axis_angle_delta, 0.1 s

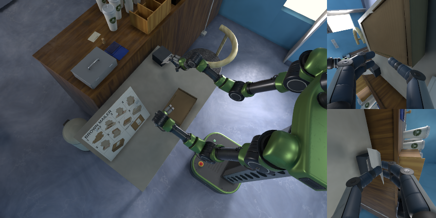R 770 -216 966, 90 -10 -42, 41 -5 91, 0, tips 0 -7 144, 12 5 147, -12 6 146. L 583 105 917, 1 -81 -59, 33 56 -76, 29, tips 0 24 145, 12 -23 147, -12 -23 146. Base. Camera 357 579 2170, 19 -34 -92, -83 -56 4

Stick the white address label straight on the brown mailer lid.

right position: -5.0 4.6 -0.4; rotation: 0.03 -0.40 0.92 1.6; thumb: 0.0 1.3 -0.6; index: 0.0 -1.3 -0.6; middle: 0.0 -1.0 -0.4
left position: 0.0 0.0 0.0; gripper: 2.9; thumb: 0.0 0.0 0.0; index: 0.0 0.0 0.0; middle: 0.0 0.0 0.0
base: 0.0 0.0 0.0
